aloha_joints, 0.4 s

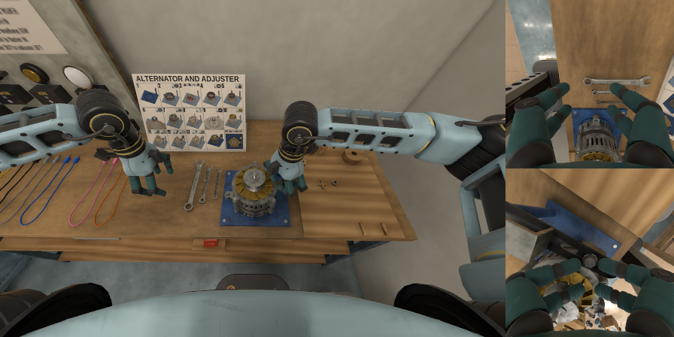R joints 89 38 -93 117 -92 85 48, 390 -84 131, -1 3 -100, -86 -51 0, 18, tips 19 -17 109, 19 17 109, -19 14 108, -19 -14 109. L joints 108 73 -108 128 -86 86 54, 379 259 163, 0 0 -100, 100 0 0, 55, tips 19 35 132, 19 -36 131, -19 -35 131, -19 35 131. Torso joints 740. Base. Head 0 54. Camera 126 1 578, 58 0 -81, 0 -100 0
[1.884, 1.265, -1.877, 2.232, -1.508, 1.504, 0.947, 0.49, 0.019, 0.035, 0.132, 0.019, -0.036, 0.131, -0.019, -0.035, 0.131, -0.019, 0.035, 0.131, 1.547, 0.666, -1.626, 2.038, -1.602, 1.488, 0.840, 0.17, 0.019, -0.017, 0.109, 0.019, 0.017, 0.109, -0.019, 0.014, 0.108, -0.019, -0.014, 0.109, 0.740, 0.000, 0.000, 0.000, 0.001, 0.950]

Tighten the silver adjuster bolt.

[1.884, 1.266, -1.878, 2.233, -1.508, 1.504, 0.947, 0.49, 0.019, 0.036, 0.131, 0.019, -0.035, 0.131, -0.019, -0.035, 0.131, -0.019, 0.034, 0.131, 1.549, 0.669, -1.628, 2.043, -1.598, 1.490, 0.742, 0.15, 0.019, -0.017, 0.109, 0.019, 0.017, 0.109, -0.019, 0.017, 0.109, -0.019, -0.016, 0.109, 0.741, 0.000, 0.000, 0.000, 0.000, 0.950]
